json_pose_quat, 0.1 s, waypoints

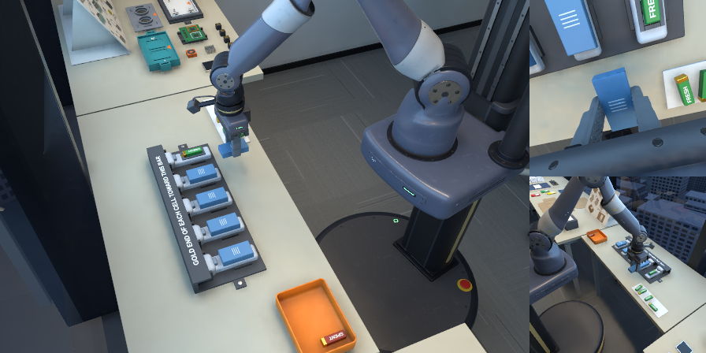R 417 -279 69, -1 1 -100, -17 -98 -1, 34. Base. Camera 863 532 933, -38 -57 -73, -83 55 0
{"arm": {"position": [0.417, -0.279, 0.069], "rotation": [0.005, -0.996, 0.087, 0.005], "gripper": 0.034}, "base": [0.000, 0.000, 0.000]}

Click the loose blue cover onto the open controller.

{"arm": {"position": [0.443, -0.303, 0.069], "rotation": [0.000, -0.996, 0.087, 0.005], "gripper": 0.024}}
